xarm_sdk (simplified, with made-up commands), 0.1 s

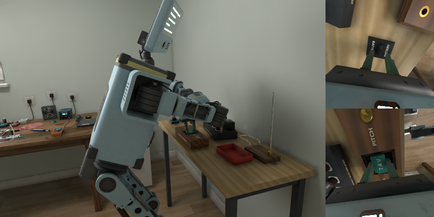R 361 120 62, 9 1 -100, -100 -3 -9, 35. L 432 340 48, 1 0 -100, -100 -7 -1, 32. Base. Camera -84 -1029 506, 23 95 -23, 97 -25 -6
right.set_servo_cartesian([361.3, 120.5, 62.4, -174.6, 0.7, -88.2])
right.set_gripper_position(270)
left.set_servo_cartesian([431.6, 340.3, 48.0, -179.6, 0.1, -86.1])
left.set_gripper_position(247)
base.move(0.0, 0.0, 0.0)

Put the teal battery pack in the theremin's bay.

right.set_servo_cartesian([358.6, 121.0, 61.4, -175.4, 0.1, -88.2])
right.set_gripper_position(0)
left.set_servo_cartesian([431.6, 340.1, 48.0, -179.6, 0.1, -86.1])
base.move(-0.1, 0.2, 0.0)
